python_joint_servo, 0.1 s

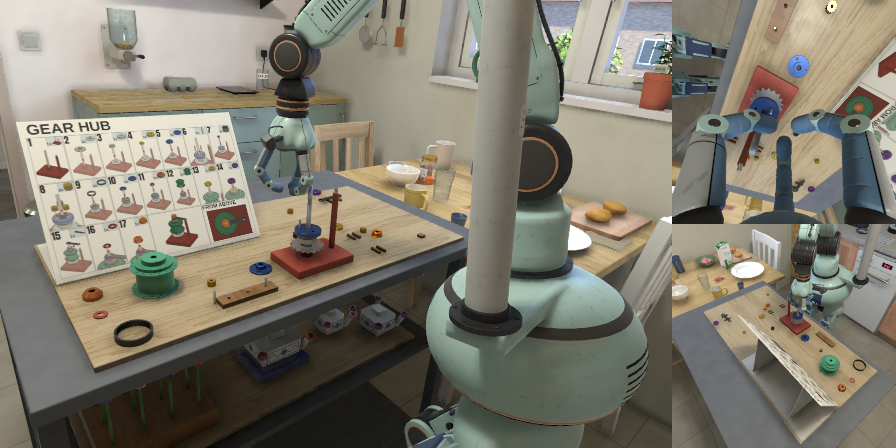R joints -24 9 121 -5 41 34, 347 160 171, 1 1 -100, 99 -11 1, 18, tips 0 -17 132, 15 9 132, -15 9 133. Torso joints 264. Base. Camera -295 715 466, 62 -68 -39, -71 -70 8
arm.servo_j([-0.420, 0.166, 2.109, -0.085, 0.723, 0.588])
arm.gripper.move(0.018)
arm.move_thumb(0.000, -0.017, 0.132)
arm.move_index(0.015, 0.009, 0.132)
arm.move_middle(-0.015, 0.009, 0.133)
torso.move(0.264)
base.move(0.000, 0.000, 0.000)

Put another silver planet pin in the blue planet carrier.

arm.servo_j([-0.483, 0.278, 2.102, -0.111, 0.620, 0.677])
